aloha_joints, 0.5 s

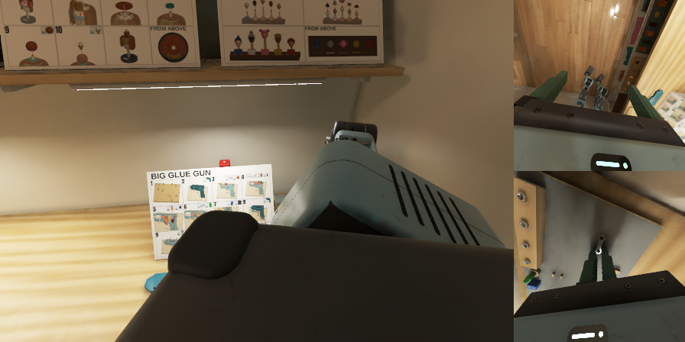R joints 36 92 -114 49 2 43 -152, 12 -816 25, 0 0 -100, -87 50 0, 10. L joints 110 44 -68 97 -81 115 -100, 456 252 430, 0 -1 -100, 41 -91 1, 110. Torso joints 496. Base. Head -70 34. Camera 72 -84 660, 28 -78 -55, -94 -34 0
[1.914, 0.773, -1.188, 1.698, -1.411, 2.014, -1.740, 1.00, 0.623, 1.603, -1.988, 0.855, 0.034, 0.744, -2.655, 0.09, 0.496, 0.000, 0.000, 0.000, -1.226, 0.585]

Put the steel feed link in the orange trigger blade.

[1.914, 0.772, -1.189, 1.696, -1.411, 2.014, -1.742, 1.00, 0.554, 1.858, -1.690, 1.228, -0.354, 0.651, -2.369, 0.06, 0.496, 0.000, 0.000, 0.000, -1.225, 0.585]
